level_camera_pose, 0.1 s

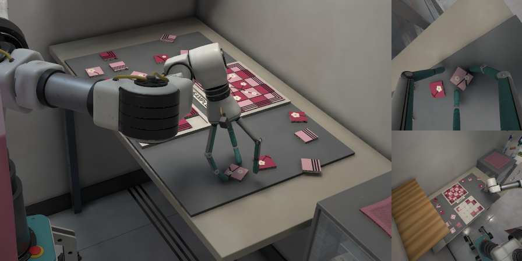R 161 893 1094, 33 93 -18, -81 38 45, 75, tips 0 -42 199, 39 22 199, -39 22 199. Base. Camera 922, 3 58 81, 100 -6 0
R540723523533593482419538545075t500500500i500500500m500500500 B500500500

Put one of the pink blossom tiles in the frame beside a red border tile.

R540724523533593482419538545053t500512500i489495500m511494500
